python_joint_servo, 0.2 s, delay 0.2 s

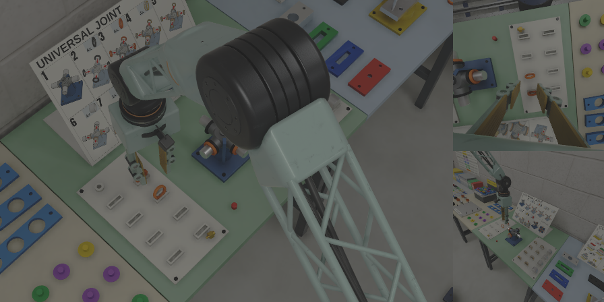R joints 12 51 91 -1 39 5, 866 -183 94, -1 0 -100, 29 96 -1, 48. Torso joints 165. Base. Camera 293 255 1359, 33 -40 -86, -74 -68 3
arm.servo_j([0.214, 0.883, 1.584, -0.009, 0.687, 0.089])
arm.gripper.move(0.048)
torso.move(0.165)
base.move(0.000, 0.000, 0.000)

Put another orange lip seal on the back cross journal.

arm.servo_j([0.202, 0.925, 1.534, 0.002, 0.686, -0.195])
